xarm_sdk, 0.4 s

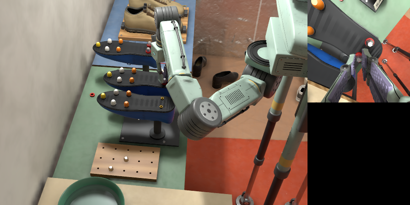R 555 -30 959, 0 1 -100, -83 -56 -1, 14. Base. Camera 467 1027 1869, 9 -71 -70, -99 -12 0
arm.set_servo_cartesian([555.2, -29.7, 958.9, -179.6, 0.4, -56.2])
arm.set_gripper_position(96)
base.move(0.0, 0.0, 0.0)

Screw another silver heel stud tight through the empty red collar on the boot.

arm.set_servo_cartesian([555.2, -29.6, 958.9, -179.8, 0.0, -58.8])
arm.set_gripper_position(168)
base.move(-0.1, 0.1, 0.0)
